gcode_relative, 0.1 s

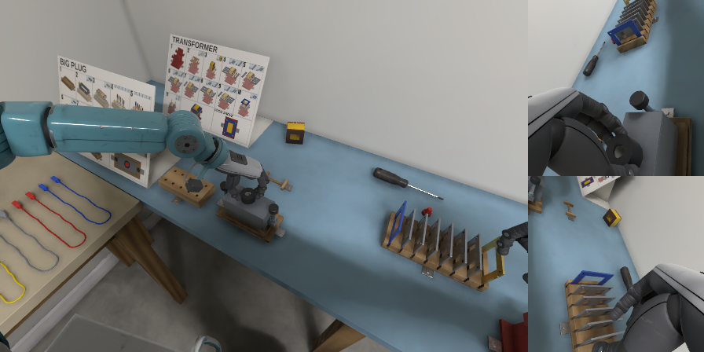R 380 -337 192, 1 0 -100, 87 50 1, 18, tips 15 24 124, 15 70 125, 7 43 74. L 462 155 104, -1 0 -100, -51 86 1, 30, tips 16 -25 124, 24 -71 125, 6 -70 125. Base. Head 15 48. Camera 120 21 577, 65 17 -74, 26 -97 0

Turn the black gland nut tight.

T1 G91 G1 X0.0 Y0.0 Z0.0 A0.0 B0.0 C0.0 S18.3
T2 G91 G1 X0.5 Y0.4 Z0.1 A0.0 B0.0 C-8.3 S15.7
